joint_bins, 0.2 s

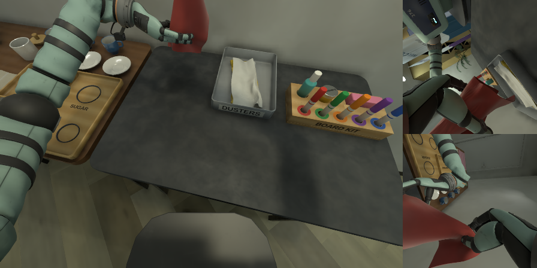R joints 119 41 -68 70 103 -64 -9, 666 23 375, 64 -7 -76, 23 97 10, 0, tips 14 37 102, 18 47 104, 3 49 104. L joints 73 38 -25 67 149 -92 -112, 632 59 217, 52 -78 -35, 83 56 0, 80, tips 13 7 104, 18 -86 105, 4 -85 105. Torso joints 172. Base. Head 0 49. Camera 183 1 468, 48 0 -88, 0 -100 0

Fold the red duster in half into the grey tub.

128 128 128 128 128 128 128 0 128 128 128 128 128 128 128 128 128 128 128 128 128 128 128 128 252 128 128 128 128 128 128 128 128 128 128 128 128 128 128 128
